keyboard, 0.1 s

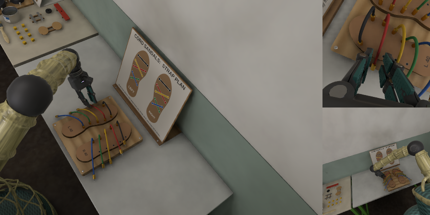R -252 1129 796, 31 90 -32, -72 0 -70, 25. Base. Camera 1206, 7 82 57, 100 -8 0

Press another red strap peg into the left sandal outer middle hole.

> d2 f6 s2
